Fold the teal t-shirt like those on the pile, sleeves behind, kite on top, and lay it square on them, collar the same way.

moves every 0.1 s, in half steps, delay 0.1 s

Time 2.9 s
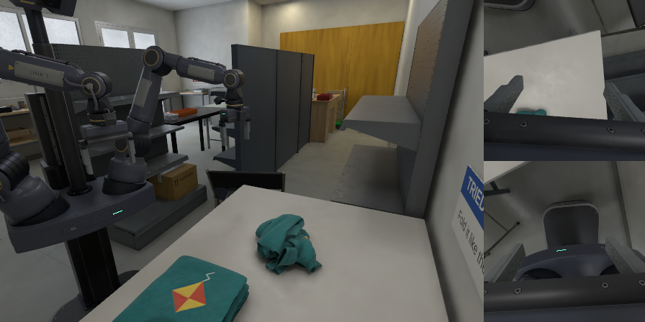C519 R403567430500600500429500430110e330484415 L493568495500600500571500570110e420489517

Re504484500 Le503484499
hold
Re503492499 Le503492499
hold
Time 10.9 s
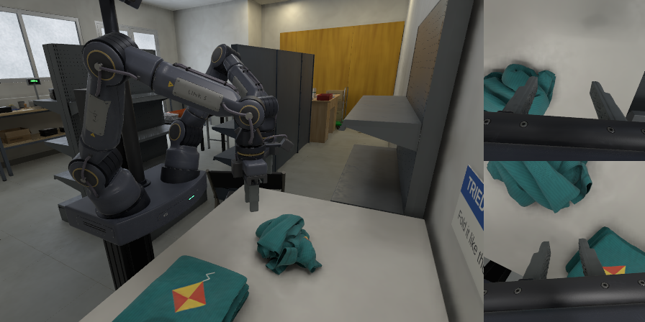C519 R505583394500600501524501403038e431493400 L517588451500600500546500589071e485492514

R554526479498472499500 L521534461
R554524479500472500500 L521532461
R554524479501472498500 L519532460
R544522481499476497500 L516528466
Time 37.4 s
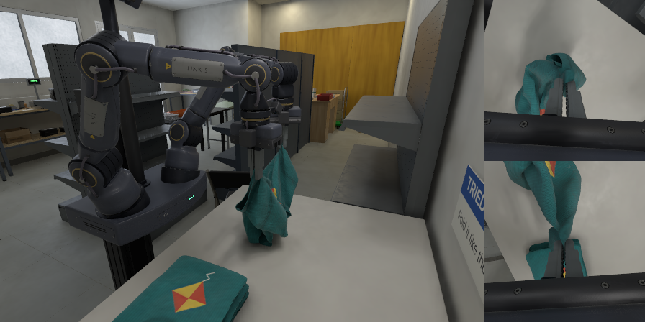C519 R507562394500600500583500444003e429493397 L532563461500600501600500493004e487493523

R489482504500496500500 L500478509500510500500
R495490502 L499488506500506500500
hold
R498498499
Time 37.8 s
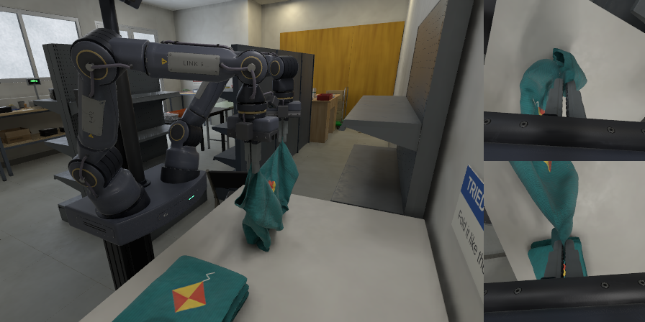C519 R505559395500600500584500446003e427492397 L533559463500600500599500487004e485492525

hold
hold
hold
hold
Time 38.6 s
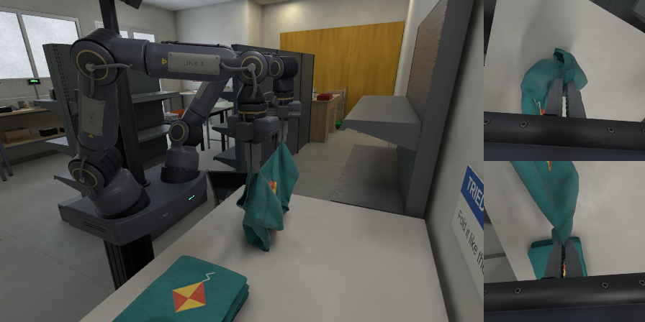C519 R505559395500600500584500446003e427492397 L533559463500600501599500487004e486492525

hold
hold
hold
hold
hold
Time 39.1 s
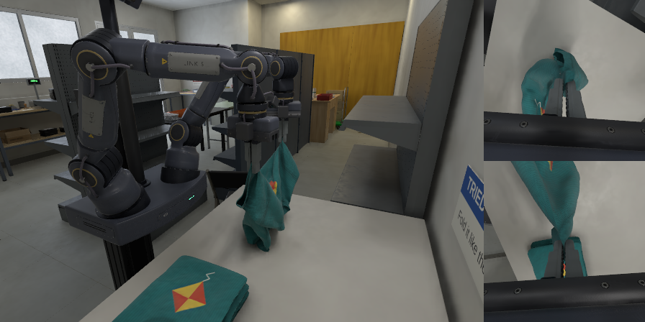C519 R505559395500600500584500446003e427492397 L533559463500600501599500487004e486492525

hold
R497498501 L497496501
R496490500499500497500 L499490502499502497500
R494482499497500496500 L500482504498504495500
R491472500496498494500 L500472509498504495500
R489464499494498493500 L503462512497506492500
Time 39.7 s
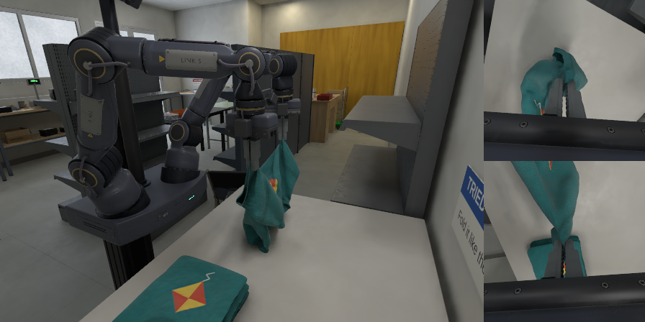C519 R505556395502600499584498446003e426491397 L533557463502600500599498485004e484492525

R487454498494498490500 L504454515496508489500
R486450498494498488500 L503450517497510488500
R486448498494498488500 L505446518497510488500
R486446498494498488500 L505446518495510487500
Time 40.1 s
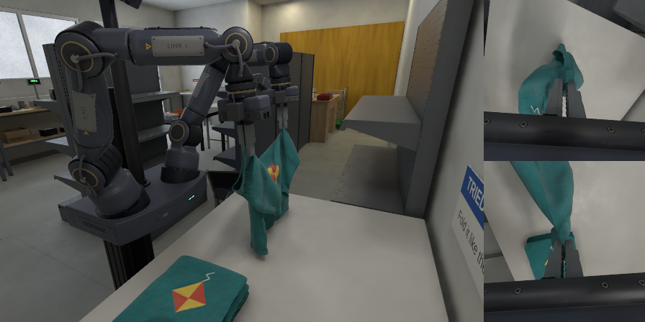C519 R502547394510599495585489448003e419488398 L534547466510599497597490479004e480489529

R486448498494498490500 L505448518495510487500
R486448498494498490500 L505448518497510488500
R487448498494496488500 L506446516497510488500
R487446498493496488500 L504446515497510488500
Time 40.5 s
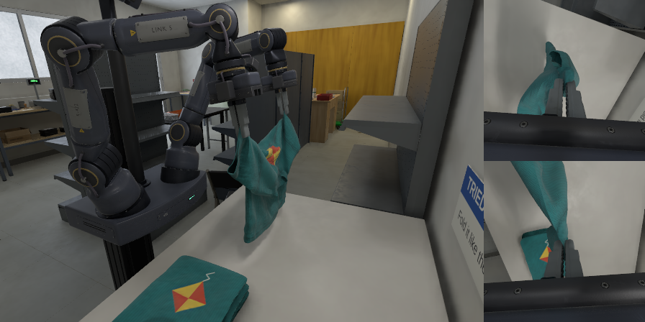C519 R500536394517598490584480450003e412486400 L536536470519598493594480472004e474487533

R485446499493498488500 L503448517496510489500
R485448499494498488500 L505448518494510488500
R486446498494498490500 L505446518495510487495
R486448498494498490500 L503446517497510488500
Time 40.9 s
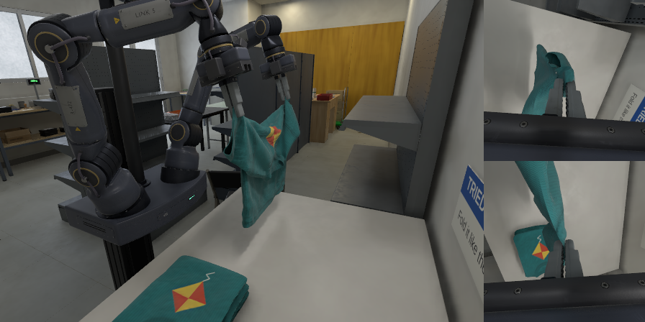C519 R497524393526596486583471453003e406484401 L537524474527596488589471466004e469486536

R486446498494498488500 L504446515497510488500
R486448498494498488500 L504448515497510488500
R487454498494498490500 L502454514496510489500
R489462499494498493500 L503460512495508491500
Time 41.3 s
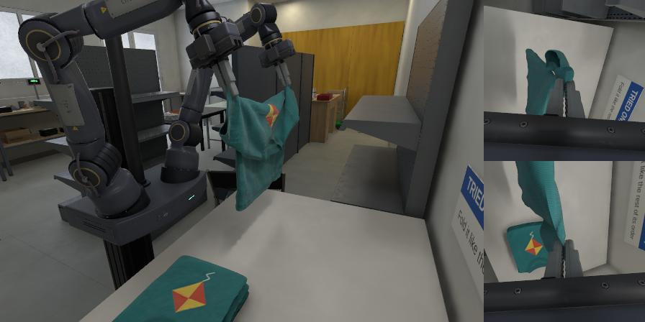C519 R494512393534592482581461456003e400483402 L539512477534592482583461460003e464485538

R492472498496498494500 L502472510497506492500
R494482499 L499482506
R496490500499500497500 L498490504
hold
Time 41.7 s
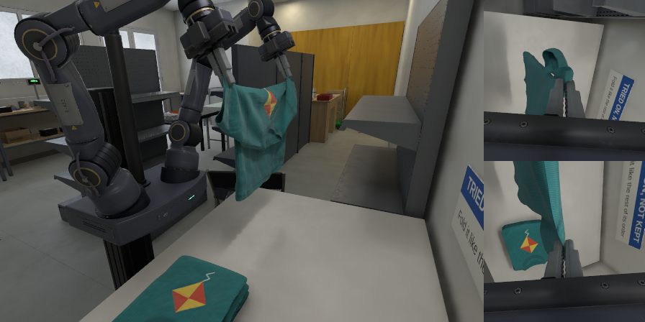C519 R493508392537591481580458457003e399483402 L539508479537591480580458458003e463484539

L497498501
hold
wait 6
R489500499500502500500 L502500490501504498500
R480504500503506499500 L506504478502508496500
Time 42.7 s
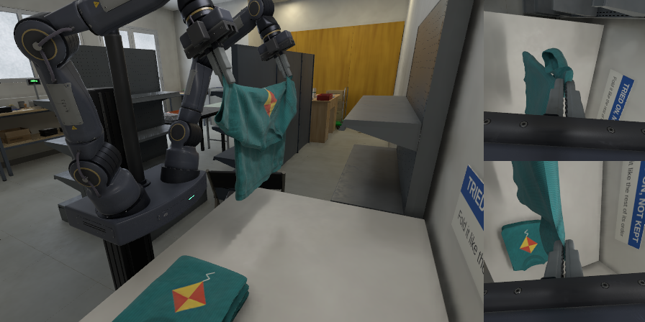C519 R493508392537591480580458457003e398482402 L539508478537591480580458458003e463484538

R474506499506512501500 L507506470501512494500
R470508499508516502500 L510508465502514492500
R464510501508518502500 L513510458502516490500
R461510499510520502500 L515512454503520488500
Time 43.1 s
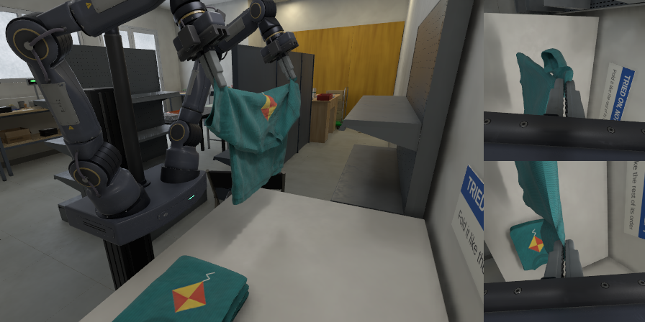C519 R488510392535592481576460448003e394482402 L542510472539589478574455450003e466485537

R456512499513522502500 L516510452503520488500e533510487
R456512499511522501500 L518512449504520491500e537512482
R456512499510522502500 L518512449504520491500
R458514500512522503500 L514510447503522488500
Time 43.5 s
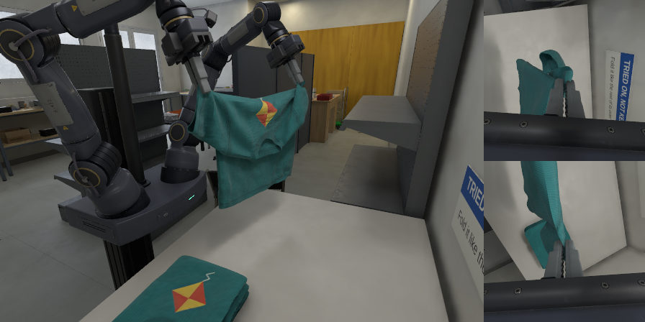C519 R479513392531593483567466434003e387482402 L546513461542587475563452438003e473487533

R462512502510522502500 L511510448503520488500
R463512504508522502500 L510512447503520488500
R466512506508520502500 L510512447502518490500
R468510507510520502500 L508512446502518490500
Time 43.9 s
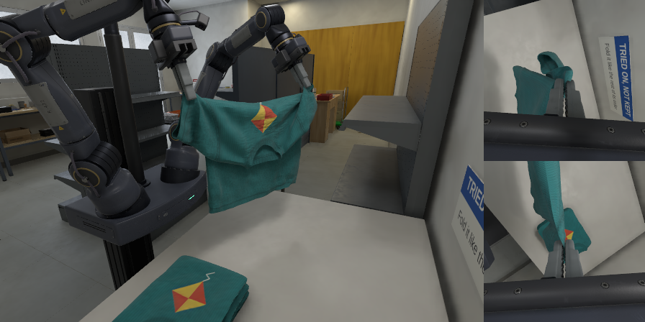C519 R471516393527595485554472420003e380483402 L549516448545584470547449428003e480489527

R470510508509520504500 L506510445503518488500
R470512508507520503500 L506510445503518488500
R471512510507520503500 L505510447502518490500
R472510509507520503500 L505512447502518490500
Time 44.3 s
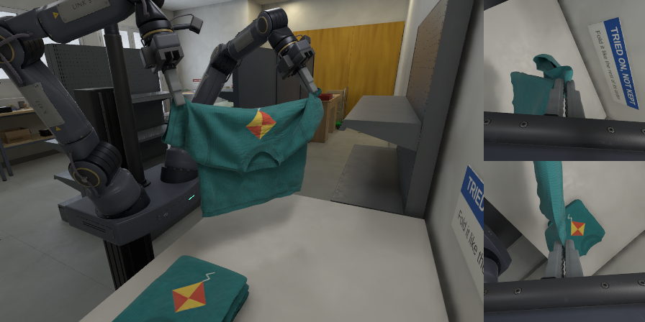C519 R465518394523596487543478413003e377483403 L550518437547582467535448422003e483491522

R472510509508522502500 L503512446502516490500
R473512510508522502500 L502510445505516489500
R475512510507520503500 L500510445503518488500
R480510510507518503500 L499510446503516488500
